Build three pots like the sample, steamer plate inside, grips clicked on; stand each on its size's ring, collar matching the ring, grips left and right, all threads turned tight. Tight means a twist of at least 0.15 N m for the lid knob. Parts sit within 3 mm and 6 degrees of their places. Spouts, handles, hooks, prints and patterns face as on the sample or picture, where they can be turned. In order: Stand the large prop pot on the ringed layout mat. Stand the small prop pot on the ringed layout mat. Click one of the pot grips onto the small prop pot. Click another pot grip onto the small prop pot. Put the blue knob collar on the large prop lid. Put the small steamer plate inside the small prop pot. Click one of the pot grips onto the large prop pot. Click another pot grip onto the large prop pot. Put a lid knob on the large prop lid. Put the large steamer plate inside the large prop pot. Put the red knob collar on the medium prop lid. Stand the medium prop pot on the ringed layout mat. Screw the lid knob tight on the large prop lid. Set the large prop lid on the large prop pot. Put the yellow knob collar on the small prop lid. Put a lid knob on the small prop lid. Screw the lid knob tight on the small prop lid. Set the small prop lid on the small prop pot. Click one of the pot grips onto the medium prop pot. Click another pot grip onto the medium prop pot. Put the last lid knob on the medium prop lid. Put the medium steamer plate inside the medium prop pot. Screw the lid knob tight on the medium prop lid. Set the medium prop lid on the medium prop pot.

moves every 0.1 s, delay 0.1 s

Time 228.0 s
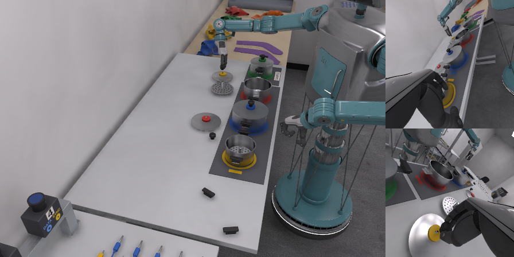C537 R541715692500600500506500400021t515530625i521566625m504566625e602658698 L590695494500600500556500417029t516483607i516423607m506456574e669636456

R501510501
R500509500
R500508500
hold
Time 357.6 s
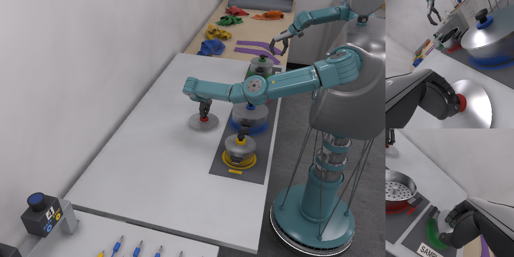C537 R615691681500600500407500537026t515526624i521567625m504567625e708638691 L511721577500600500458500409023t515473624i521434626m503436625e558660526

L499501499500494500500t500501500i500498500m500498500
L498500499500487500500t501502500i500497500m500497500
L498500499499474500500t501507500i500493500m500491500
L499500499500463500500t500506500
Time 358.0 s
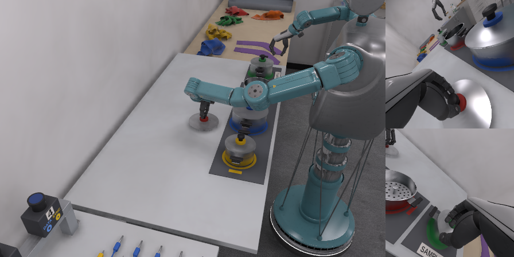C537 R615691681500600500407500537026t515526624i521567625m504567625e708638691 L510722577500600499471500404028t515475624i521431626m503433625e559663520

L501500500500456501500t500503500m501495500e512513452
L502499501501453500500i500499500e515515463
L503499503502452500500e521526481
L501500501501450500500e522532495
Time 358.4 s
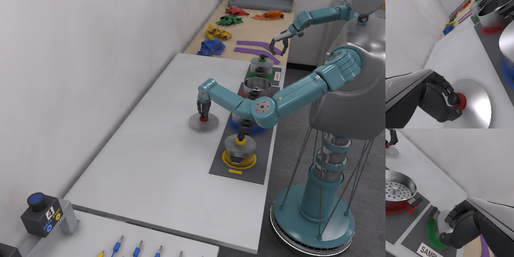C537 R615691681500600500407500537026t515526624i521567625m504567625e708637691 L510722577500600499534499406039t515480624i521426626m504426625e563669502

L500499500500447500500
L499499500500446500500
L499499501500445501500
L500500501500445500500
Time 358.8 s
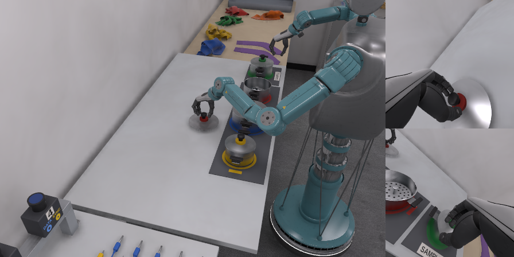C537 R615691681500600500407500537026t515526624i521567625m504567625e708638691 L510721577500600500589500455039t515480624i521426626m504426625e571681503

L501501501500452500500
L500500500499471500500
L500500500
hold
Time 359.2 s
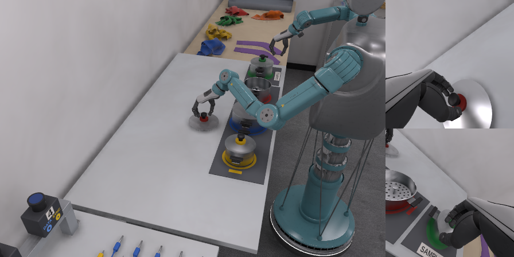C537 R615691681500600500407500537026t515526624i521567625m504567625e708638691 L510721577500600500600500508039t515480624i521426626m504426625e574685517

hold
L500500500500492500500t500496500i500505500m500504500
L500500500500482500500t500495500i500506500m500505500
L500501501500468500500i500506500m500505500
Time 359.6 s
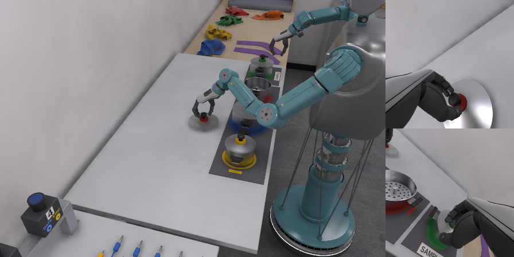C537 R615691681500600500407500537026t515526624i521567625m504567625e708638691 L510721577500600500599500516034t515478624i521429626m504428625e574685519

L500501501500458500500t500496500i500506500m500505500
L501500501499463500500t500497500i500506500m500505500
L501499500499476500500t500496500i500501500m500505500
L501500499499488500500t500501500m500505500
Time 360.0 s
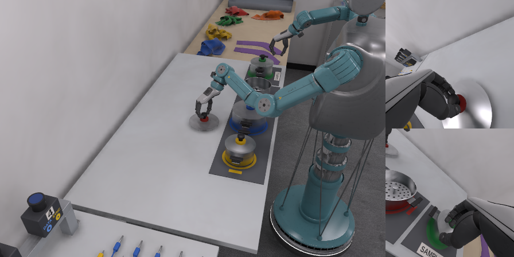C537 R615691681500600500407500537026t515526624i521567625m504567625e708638691 L510721577500600500578500562025t515475624i521435626m504435625e575683534

L500500500500494500500t501499500i500504499m500501500
Lt501489497i500510497m500502498
Lt502480495i499514496m500504498
L500500500500501500500t502480494m500505498
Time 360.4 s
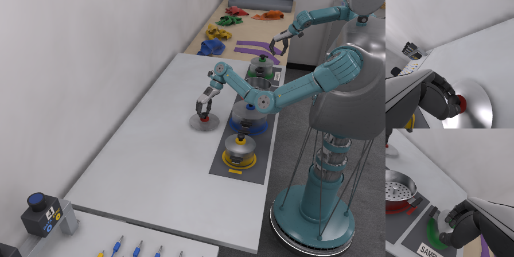C537 R615691681500600500407500537026t515526624i521567625m504567625e708638691 L510721577500600500573500568023t515474624i521437625m504436625e575681538

L500500500500502500500t502481495
L500502499500502500500
L500503500500505500500i500513496
L500503500500522500500t502480494i500514495m501506498
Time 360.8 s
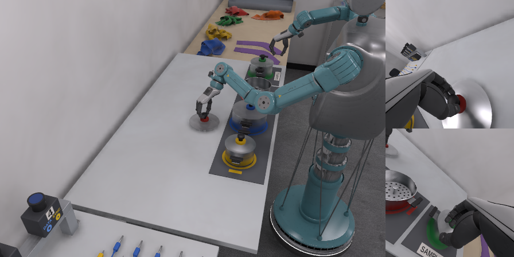C537 R615691681500600500407500537026t515526624i521567625m504567625e708638691 L510721577500600500575500566022t515473624i521437626m504437625e575681537

L499503499500542500500t503478493i499515495e499512455
L500503498500552500500t503475492i499517494m500507497
L500503499500555499500t503474491
L501503499499555499500m500507497
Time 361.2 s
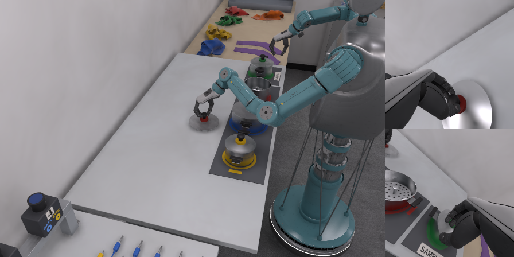C537 R615691681500600500407500537026t515526624i521567625m504567625e708638691 L510721577500600500599500514021t515473624i522437625m504437625e575685522

L501503499500555500500i498517494
L500503499500555500500
L500503499500555499500
L500503499500553499500e484477485
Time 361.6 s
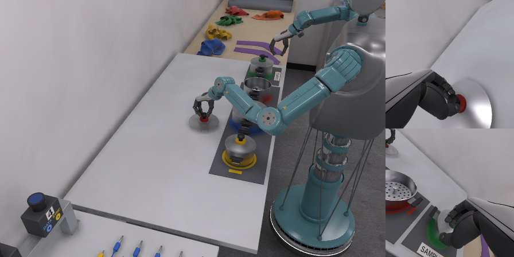C537 R615691681500600500407500537026t515526624i521567625m504567625e708638691 L511722577500600499580500439021t515473624i521437625m504437625e572682505

L499503499501551500500
L499503499500550500500
L499503499500550500500
L499503500500544499500
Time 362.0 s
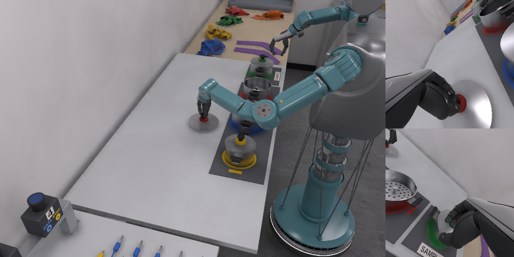C537 R615691681500600500407500537026t515526624i521567625m504567625e708638691 L510722577500600499519499402021t516472624i521437625m504437625e565673504

L499503500500535500500
L500503500500529500500
L500503500500527500500t501475491
L501503500500522500500
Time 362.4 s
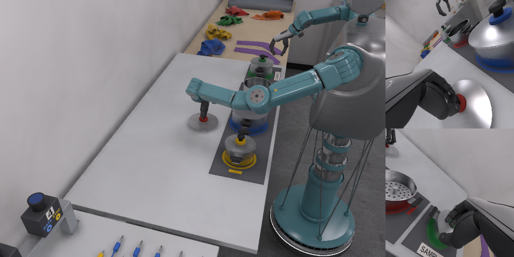C537 R615691681500600500407500537026t515526624i521567625m504567625e708638691 L510722577500600500470500405021t516472624i521437625m504437625e560666518

hold
L501502500499504500500
hold
hold
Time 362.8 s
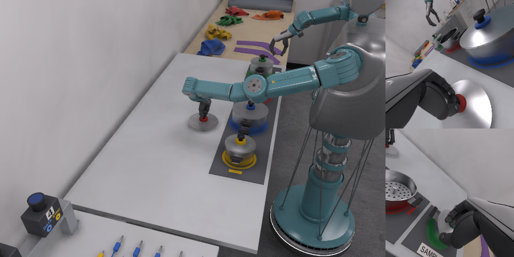C537 R615691681500600500407500537026t515526624i521567625m504567625e708638691 L510722577500600500456500410021t515473624i521437625m504437625e558660528

hold
L500503500500498500500t500486496i500510497m501504499
L500503500500496500500t500499500i500501500m500501500
L500502499t500501500i500499500m500499500
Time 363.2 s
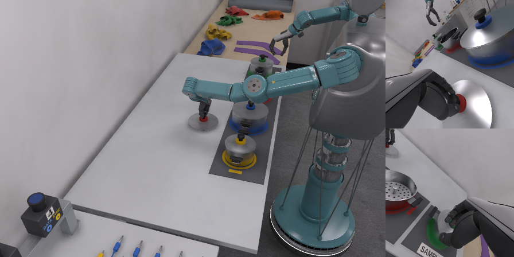C537 R615691681500600500407500537026t515526624i521567625m504567625e708638691 L510722577500600500457500410022t515473624i521437625m504437625e558660528

L500501499500498500500t500501500i499498500m500498500
L499500499500494500500t500501500i500498500m500498500
L498500499500487500500t500502500i500497500m500497500
L497500499499475500500t501506500i500491500m500492500
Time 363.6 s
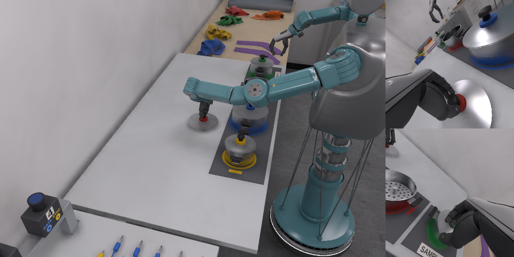C537 R615691681500600500407500537026t515526624i521567625m504567625e708638691 L510722577500600500464500407027t515475624i521434626m504434625e559662524

L499500499500463500500t501505500i500493500e510521455
L501500500501457500500t500503500e515522455
L502500500501453500500e520525467
L501499501501450500500
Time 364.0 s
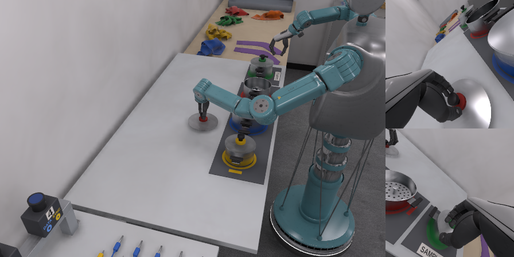C537 R615691681500600500407500537026t515526624i521567625m504567625e708638691 L510722577500600499517499401039t515480624i521426626m504427625e563670508

L500499501501449500500
L500499501501449500500t500499500
L500500500500446500500
L500500501500444500500
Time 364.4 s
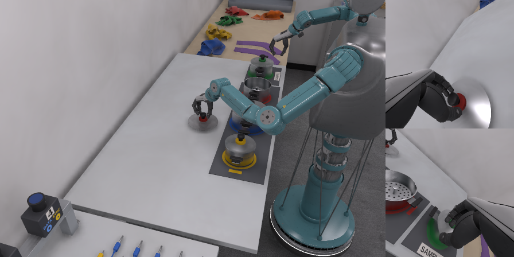C537 R615691681500600500407500537026t515526624i521567625m504567625e708637691 L510721577500600500579500438039t515480624i521426626m504427625e570679502

L499500501500443501500
L500500500500443500500
L500500500499444500500
L501501501499448500500
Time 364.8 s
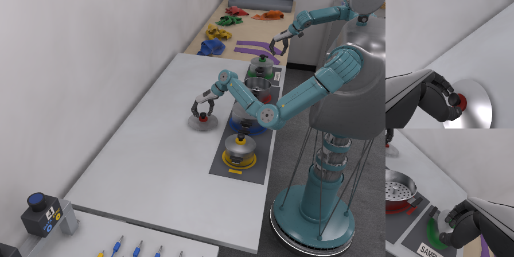C537 R615691681500600500407500537026t515526624i521567625m504567625e708638691 L510721577500600501599500515038t515480624i521426626m504427625e574685517

L501500501499466500500
hold
hold
L501501500499500500500
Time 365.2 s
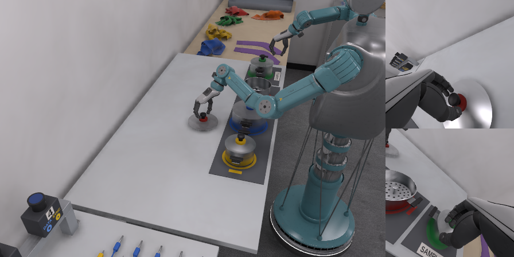C537 R615691681500600500407500537026t515526624i521567625m504567625e708637691 L510721577500600501585500552038t515480624i521426626m504427625e575683532

hold
hold
L500500501500492499500t500498500i500504499m500502500
L499500501500482499500t500495500i500506499m500505500
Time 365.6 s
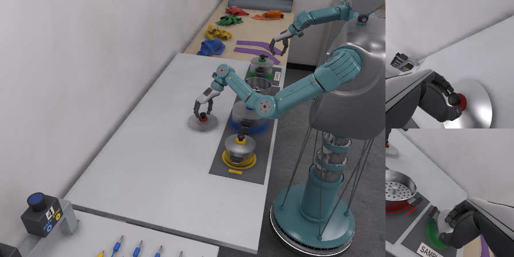C537 R615691681500600500407500537026t515526624i521567625m504567625e708637691 L510721577500600500585501553038t515479624i521427626m504427625e575683532

L498500501500469500500i500505500
L499500501500459500500t500496500i500504500m500505500
L501500501500463500500t500496500i500504500m500505500
L501500500499475500500t500496500i500505500m500505500
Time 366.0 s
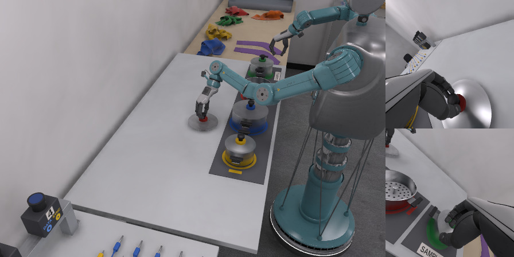C537 R615691681500600500407500537026t515526624i521567625m504567625e708637691 L509721578500600501551499586027t515474624i521433625m504433625e574676545

L501500499499487500500t500501500i500499500m500505500
L500500500500495500500t501489497i500506498m500503498
L500500500t503475492i499514495m501506497
Lt503471489i499517494m501507496
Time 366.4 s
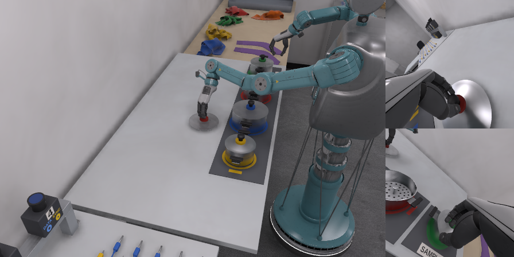C537 R615691681500600500407500537026t515526624i521567625m504567625e708637691 L510721578500600500535500594022t515473624i521435625m504435625e573667553

Lt502476492i499515495
L500500499500501500500t502476492i500516495m500509497
L500502500
L499503500500503500500t503474491i499517495
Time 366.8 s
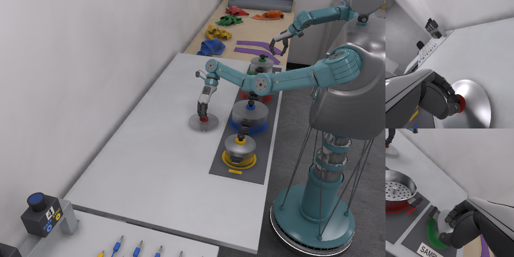C537 R615691681500600500407500537026t515526624i521567625m504567625e708637691 L510721577500600500536500593021t515471624i521436625m504435625e573668552

L499504500500515500500t503472489i499518493m501510496
L499504500500529500500t504469487i499520492m501511495
L501503499500538500500t504467486i499521491m501512495e506537458
L501503499500545500500i498520492
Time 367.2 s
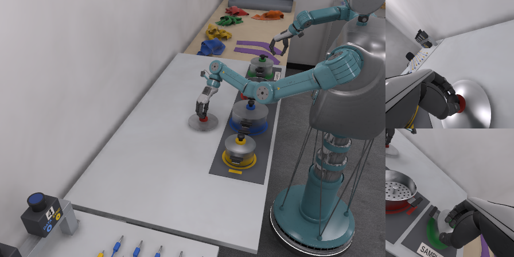C537 R615691681500600500407500537026t515526624i521567625m504567625e708637691 L509722578500600500560500580020t515471624i522436625m504436625e574675547

L500503499500550499500
L500503499500553499500
L501503499500553500500e498508446
L501503500500553500500
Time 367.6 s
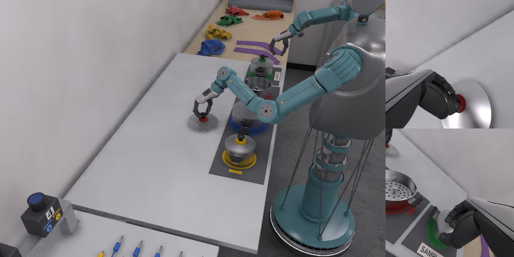C537 R615691681500600500407500537026t515526624i521567625m504567625e708638691 L509722577500600500598500522020t517471624i522436625m504436625e575685526

L501503500500553500500
L501503500500553499500
L501503499500553499500
L500503499500553500500
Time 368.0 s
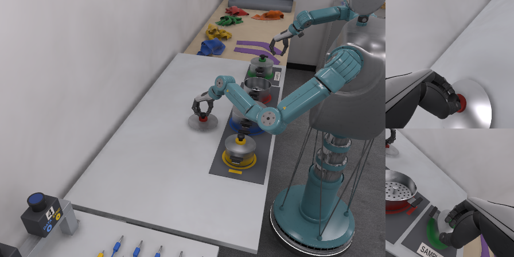C537 R615691681500600500407500537026t515526624i521567625m504567625e708638691 L510722578500600499586500449020t519471624i521436625m504437624e573683508

L500503499500553500500t499468486i499522492m501510496
L500503499500552499500
L500503500501551499500
L500504500501549499500
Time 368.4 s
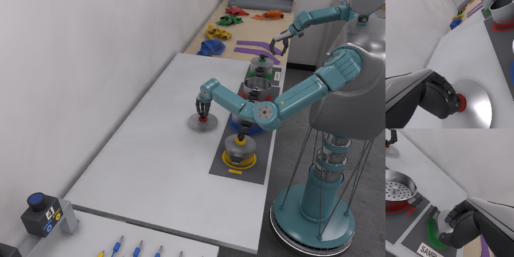C537 R615691681500600500407500537026t515526624i521567625m504567625e708638691 L509722577500600499529499404020t519471624i523436625m505437625e566675504

L500504500500547500500t497468486m500510496
L501503500500538500500
L501503501500528500500
L501503500500522500500
